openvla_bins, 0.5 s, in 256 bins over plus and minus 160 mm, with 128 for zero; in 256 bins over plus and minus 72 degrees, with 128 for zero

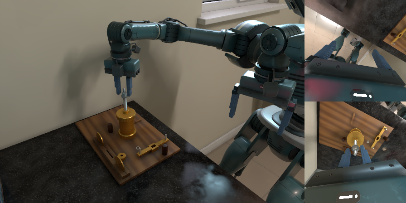R -102 -36 775, 0 85 52, 95 16 -26, 30. L 269 49 560, 0 85 52, -79 -32 52, 110. Base. Camera 586, -1 -85 -52

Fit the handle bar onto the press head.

132 98 106 128 104 113 71 128 128 128 128 128 128 255 128 128 128
